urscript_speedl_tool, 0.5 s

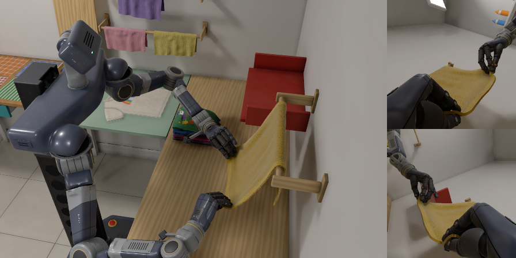R 87 911 719, 72 46 52, 0 -74 67, 0, tips 12 43 125, 22 51 126, 2 51 127, -13 47 122, -28 49 109. L 123 912 937, 57 36 -74, 15 84 53, 0, tips 15 -38 125, 22 -51 126, 3 -47 126, -12 -47 122, -28 -88 110. Base. Camera 1982, 0 64 77, 100 0 0

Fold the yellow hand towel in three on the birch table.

speedl(in_tool([0.034, 0.006, -0.024, -0.01, 0.29, 0.49]), a=5) # right
rq_move(255) # right
set_thumb([0.000, 0.000, 0.000]) # right
set_index([0.000, 0.000, 0.000]) # right
set_middle([0.000, 0.000, 0.000]) # right
set_ring([0.000, 0.000, 0.000]) # right
set_little([0.000, 0.000, 0.000]) # right
speedl(in_tool([0.026, 0.000, -0.029, -0.15, 0.32, -0.39]), a=5) # left
rq_move(255) # left
set_thumb([0.000, 0.000, 0.000]) # left
set_index([0.000, 0.000, 0.000]) # left
set_middle([0.000, 0.000, 0.000]) # left
set_ring([0.000, 0.000, 0.000]) # left
set_little([0.000, 0.000, 0.000]) # left
set_base([0.000, 0.000, 0.000])
